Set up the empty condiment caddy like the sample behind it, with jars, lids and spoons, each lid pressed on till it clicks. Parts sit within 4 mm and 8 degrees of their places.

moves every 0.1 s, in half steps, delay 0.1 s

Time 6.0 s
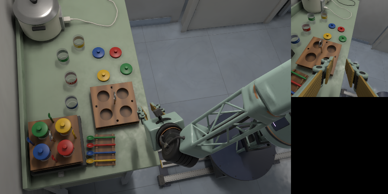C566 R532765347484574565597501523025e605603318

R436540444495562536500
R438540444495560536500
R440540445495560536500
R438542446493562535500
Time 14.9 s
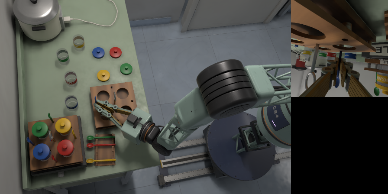C566 R486796365420529553445500417006e570655325

R500512500
R500510500
hold
hold
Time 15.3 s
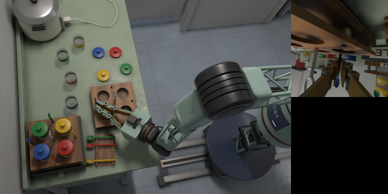C566 R486798365420529553445500417006e570657325

R500500500
hold
hold
hold
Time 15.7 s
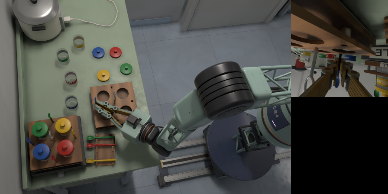C566 R486798365420529553445500417006e570656325

R500500500500500500518
hold
hold
hold
hold
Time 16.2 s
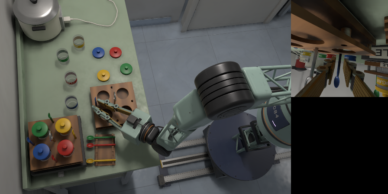C566 R486798365420529553445500417025e570656325

hold
hold
hold
hold
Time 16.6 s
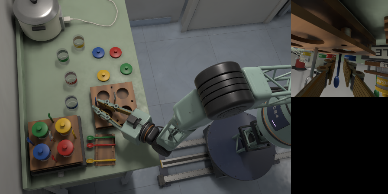C566 R486798365420529553445500417025e570656325

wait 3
R507498494
R516492490
R515462488498498499500
R506432492497496495500
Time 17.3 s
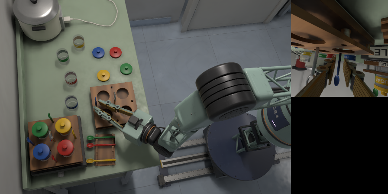C566 R489795363420529552446500416025e571653324

R498402499496494493500
R489392507496492493500
R488390526496492491500
R487398545496492491500
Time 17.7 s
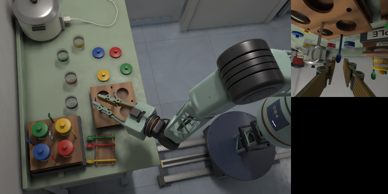C566 R487774365419534547450500413025e580630331

R491426570496492491500
R497460592496492493500
R503496609496492493500
R506518612496490493500
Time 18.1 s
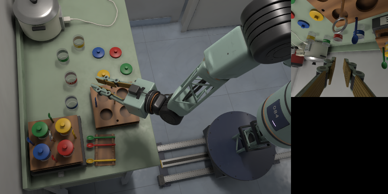C566 R486764379419540543454501411025e585617345

R509536613496490493500
R508546611496490493500
R509550605496492493500
R509554605496492493500
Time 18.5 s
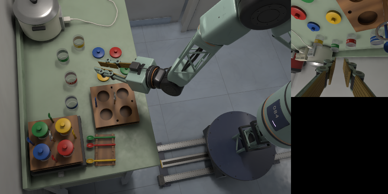C566 R488773405419546536460501408025e583619374

R508554603496490493500
R506556604496490491500
R504558602494490491500
R502558597494492491500
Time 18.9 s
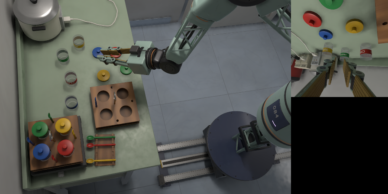C566 R489783424419551530466501406025e581624391

R502558586496492493500
R498550571498494494500
R495538545499496496500
R493524520
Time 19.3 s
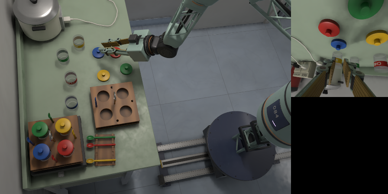C566 R489794440420555525470500405025e581632410

R497512503
R498504501
hold
hold
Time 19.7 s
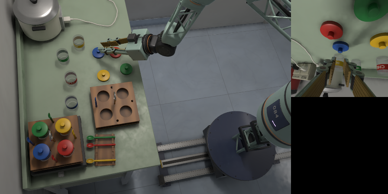C566 R488796442420555524471500404025e581635413

R487518505
R474536511
R468548512
R473544509
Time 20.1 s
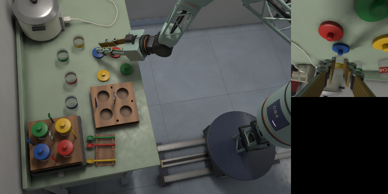C566 R483803443421556525471500404025e578641414

R483532506
R489522505
R496508501
hold
